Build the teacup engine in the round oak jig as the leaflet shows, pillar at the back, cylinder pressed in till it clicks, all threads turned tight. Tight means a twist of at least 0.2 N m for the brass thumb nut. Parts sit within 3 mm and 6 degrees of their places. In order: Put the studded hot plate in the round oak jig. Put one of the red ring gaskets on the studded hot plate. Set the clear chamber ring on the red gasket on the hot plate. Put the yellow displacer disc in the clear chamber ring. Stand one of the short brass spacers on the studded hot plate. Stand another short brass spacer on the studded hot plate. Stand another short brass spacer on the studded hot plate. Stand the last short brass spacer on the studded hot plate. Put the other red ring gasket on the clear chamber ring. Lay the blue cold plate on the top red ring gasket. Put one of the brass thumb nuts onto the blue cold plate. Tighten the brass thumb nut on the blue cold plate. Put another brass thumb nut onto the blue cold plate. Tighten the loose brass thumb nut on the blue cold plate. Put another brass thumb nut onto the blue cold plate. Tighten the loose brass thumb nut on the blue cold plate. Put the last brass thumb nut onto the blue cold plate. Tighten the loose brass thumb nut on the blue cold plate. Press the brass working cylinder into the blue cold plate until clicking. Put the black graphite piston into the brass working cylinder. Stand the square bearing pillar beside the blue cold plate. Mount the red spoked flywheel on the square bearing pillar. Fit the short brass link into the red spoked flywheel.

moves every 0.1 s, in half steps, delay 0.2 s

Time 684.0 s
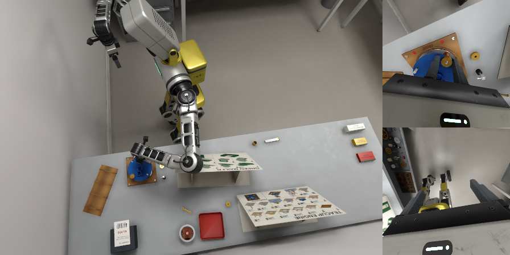C569 R401753449500600500460500592110e393717518 L439819323501600500599499486031e503739301

L500500500500398500500
L500500500499400502500
L500500500498400499500e498496499
L500500500498398499500
L498500499499398502500
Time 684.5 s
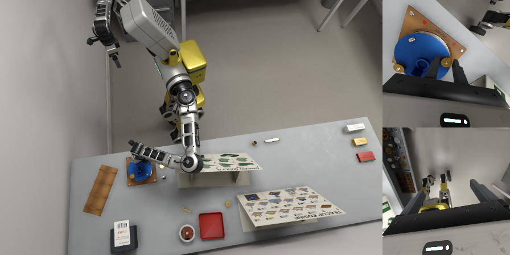C569 R401753449500600500460500592110e393717518 L439819323501600500575499566031e503739302

L500500500499398502500
L500500500500398500500
L500500500500398500500
L500500500498398499500
L500500500498398499500e498498499
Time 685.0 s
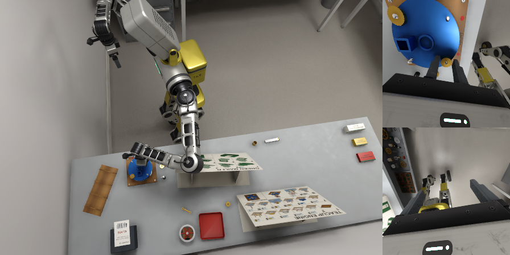C569 R401753449500600500460500592110e393717518 L439819323501600500478500598031e503740302

L500500500499398502500
L500500500499398502500
L502500501500400500500
L500500500498400499500
L500500500498398499500e496496499
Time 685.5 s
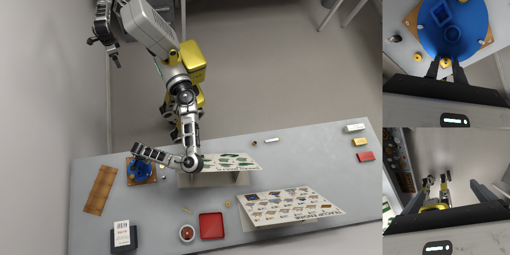C569 R401753449500600500460500592110e393717518 L439819323501600500411501546031e504741302

L500500500500404500500
L500500500499440502500
hold
L500500500500498500500
L498500499500500500485
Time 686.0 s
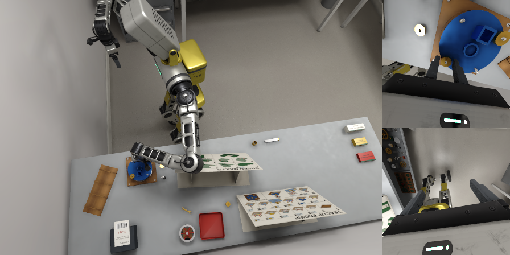C569 R401753449500600500460500592110e393717518 L439819323501600500404501474031e504741302

hold
hold
hold
L500500500500508500500
L500500500500544500490
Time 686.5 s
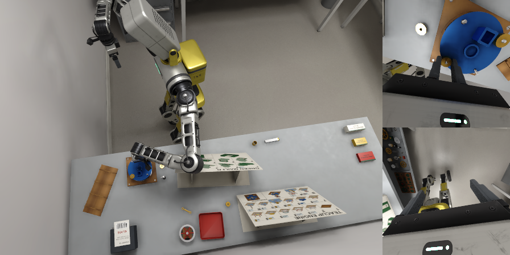C569 R401753449500600500460500592110e393717518 L439819323501600500403501474024e503741302

L500500500500582500500
L500500500503598500500
L500500500503602500500
L500500500503602500500e496492499
L498500499500602500500
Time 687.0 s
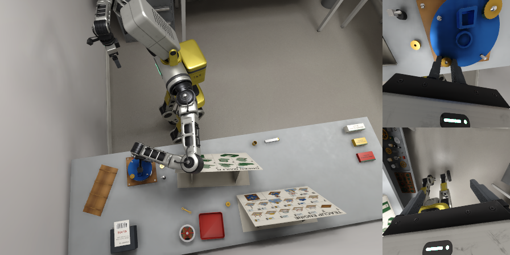C569 R401753449500600500460500592110e393717518 L439819323501600500410501543024e504741302

L498500499502602501500
L498500499503602500500
L498500499503602500500
L497500500502602501500
L499500502502602501500
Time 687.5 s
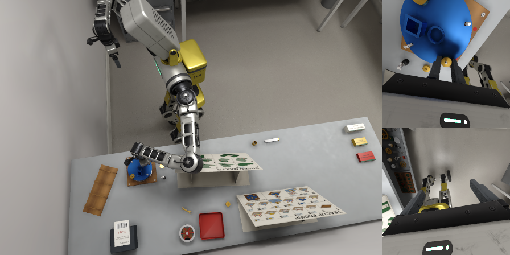C569 R401753449500600500460500592110e393717518 L439819323502600500484500599024e503740302

L499498502502602501500
L499498502503602500500e498494499
L499498502503602500500
L500500500503602500500
L500500500503602500500
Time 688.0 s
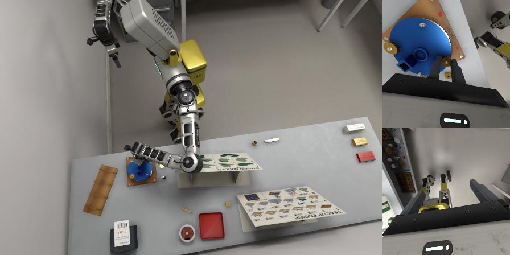C569 R401753449500600500460500592110e393717518 L439819323501600499579500562024e503740302

L500498500503602500500
L500498500501602498500e496492499
L500500500501602498500
L500498500501602498500
L500498500501602498500
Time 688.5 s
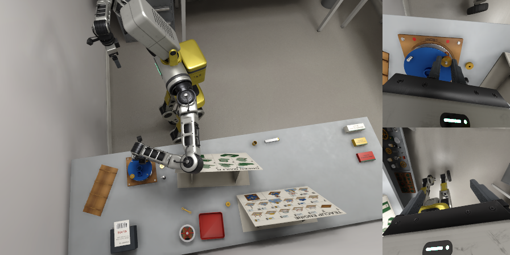C569 R401753449500600500460500592110e393717518 L439819323501600500598499480024e503739301

L500498500501602498500
L500498500501602498500
L500498500501602498500
L500498500501602498500e494490498
L500498500500596500500
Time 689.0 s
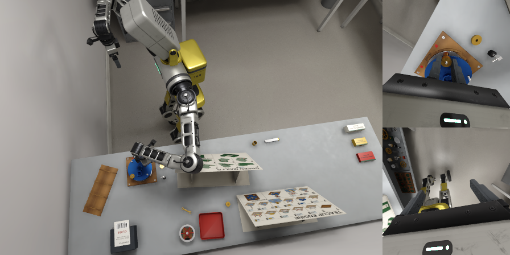C569 R401753449500600500460500592110e393717518 L439819323501600500530500405024e503739302

L499498502502560501500
hold
hold
hold
hold
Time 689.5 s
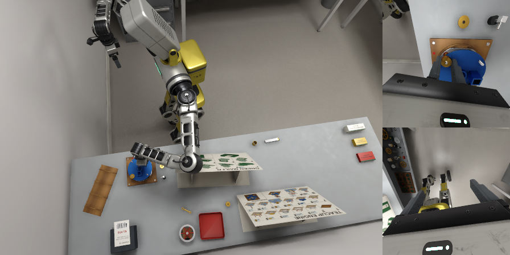C569 R401753449500600500460500592110e393717518 L439819323501600500495500400024e502738301

hold
L499496502
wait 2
L500496500500502500510
L500496500500502500507
L502498501500500500500
hold
L500502500500492500500
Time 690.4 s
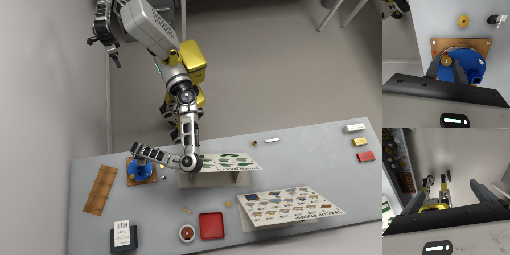C569 R401753449500600500460500592110e393717518 L439818324501600500494500400031e502738301

L500502500500454500500
L500500500500414500500
L500500500498396499500
L500500500498394499500
L500500500497392500500
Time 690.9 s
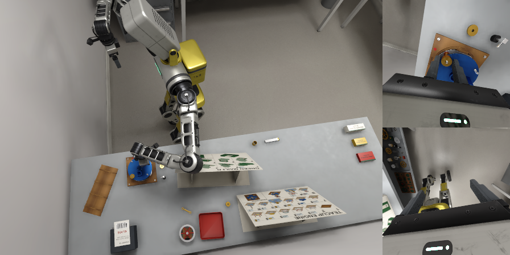C569 R401753449500600500460500592110e393717518 L439818324502600500546499411031e502739301

L501500498497392500500e500500500
L500500500499392502500
L499500502499392502500
L502500501500392500500
L500500500500392500500e498494499
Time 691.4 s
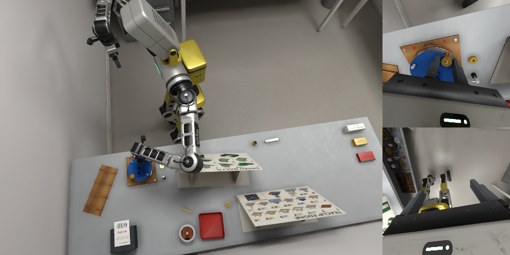C569 R401753449500600500460500592110e393717518 L439818324501600500600499504031e503739302

L500500500498392499500
L498500499498394499500
L500500500500394500500
L500500500500392500500
L500500500497392500500
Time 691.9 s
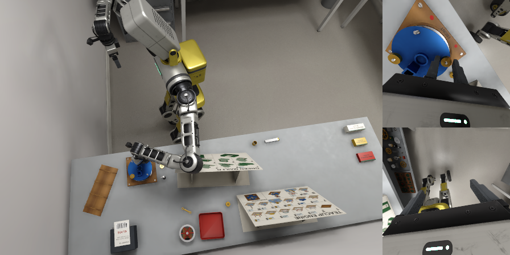C569 R401753449500600500460500592110e393717518 L439818324501600500549499587031e503739302

L500500500497392500500
L500500500500392500500
L500500500500392500500e498494499
L500500500498392499500
L500498500498392499500
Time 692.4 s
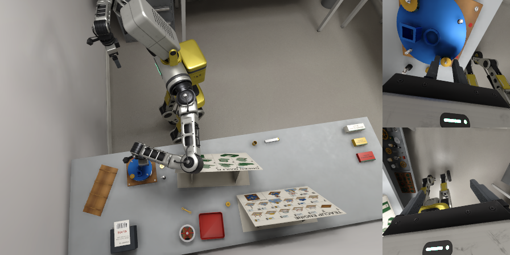C569 R401753449500600500460500592110e393717518 L439818323501600500451501587031e503740302

L502500501500392500500
L500500500499394502500
L500500500497394500500
L500500500498392499500
L500500500500392500500
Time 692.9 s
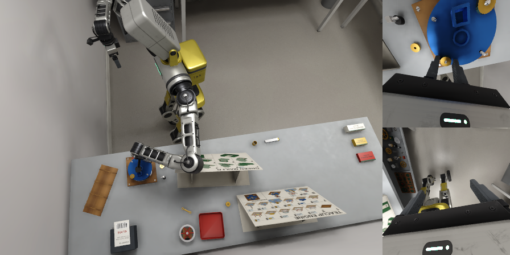C569 R401753449500600500460500592110e393717518 L439818324501600500401501514031e503741302

L500502500499400502500e500496500
L500500500499438502500
L500500500500478500500
L500500500
L500500500500500500485
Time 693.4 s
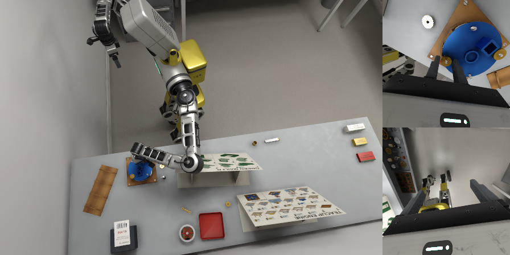C569 R401753449500600500460500592110e393717518 L439818324501600500415501448031e504741302

hold
hold
hold
L500500500500508500500
L500500500500548500500
L500500500500590500500
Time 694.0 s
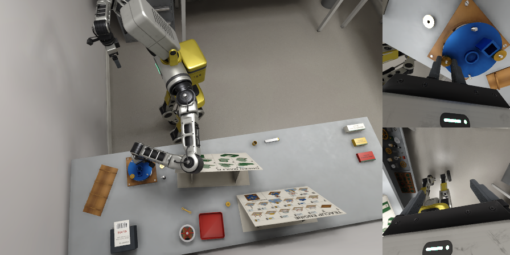C569 R401753449500600500460500592110e393717518 L439818324501600500414501449024e503741302

L500500500500606500500
L498500499502602501500
L498500499503564500500
L498500499500524500500
hold
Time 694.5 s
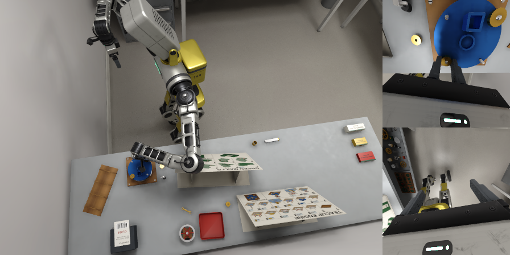C569 R401753449500600500460500592110e393717518 L439818324501600500403501524024e504741302

hold
L498500499500542500500
L498500499500584500500e496496499
L498500499500600500500
L500500500500480500500
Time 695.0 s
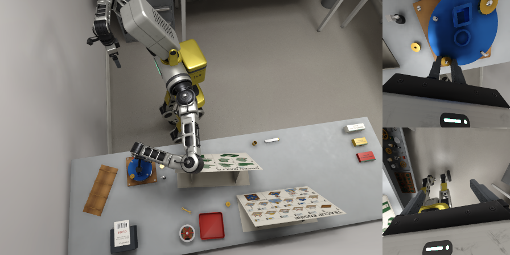C569 R401753449500600500460500592110e393717518 L439818324501600500412501548024e503740302

L500500500500436500500
hold
hold
hold
L501500498500544500500
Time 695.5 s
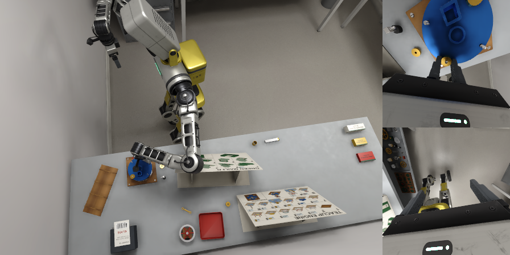C569 R401753449500600500460500592110e393717518 L439818324501600500412501548024e504741302

L501500498500588500500
L499500502501606498500
L500500500500470500500
hold
hold
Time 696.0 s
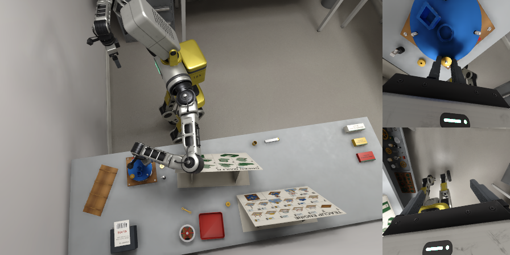C569 R401753449500600500460500592110e393717518 L440818323502600500447501585024e504741302

hold
hold
L502500497500540500500
L502500497500584500500
L497500500500602500500e496496499
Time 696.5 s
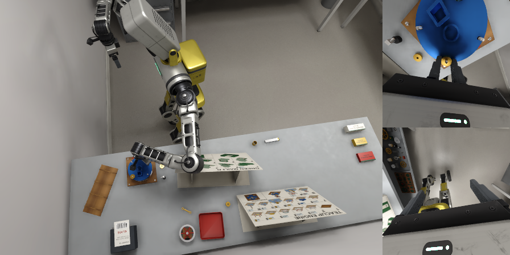C569 R401753449500600500460500592110e393717518 L440818324501600500426501567024e504741302

L499500502500606500500
L499500502503608500500
L499500502503608500500
L499500502500606500500
L502500501500606500500e498494499
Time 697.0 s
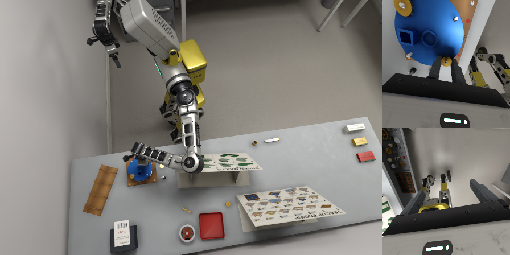C569 R401753449500600500460500592110e393717518 L440818323501600500512500599024e504741302

L502500501503606500500
L499500502503600500500
L500500500500562500500
L500500500500524500500
hold
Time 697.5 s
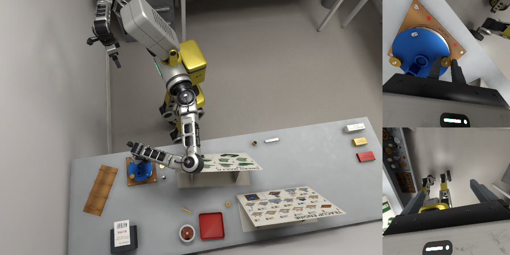C569 R401753449500600500460500592110e393717518 L439818323501600500587499548024e504740302

hold
L500500500500502500490
hold
L500500500500502500510
L500500500500500500508
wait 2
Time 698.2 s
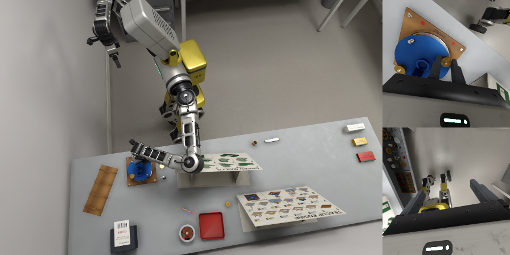C569 R401753449500600500460500592110e393717518 L439818323501600500588499547032e504740302

L500490500
L500472500
L500460500
L500460500
L500466507501494498509
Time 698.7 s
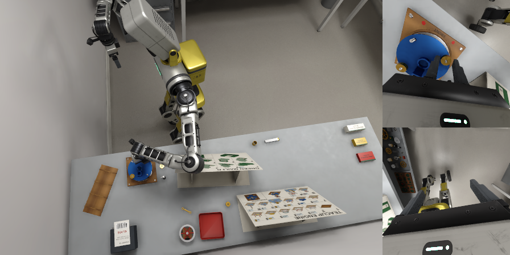C569 R401753449500600500460500592110e393717518 L439814323501600500588499547032e505739302

L500476517500480497500
L498482526500470497500
L496482529500466497500
L495482531500464497500e474490498
L495482531500464497500
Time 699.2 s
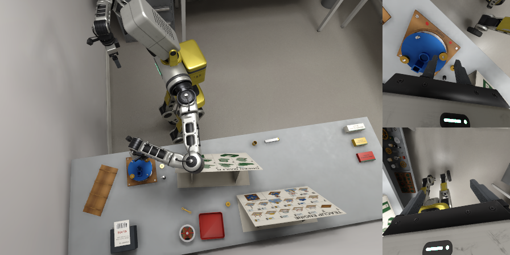C569 R401753449500600500460500592110e393717518 L439807327502600500580498561041e503738302

L496482532500464497500
L499480532500462497500
L497478530500462497500
L500478527500464497500
L504476525498464496500
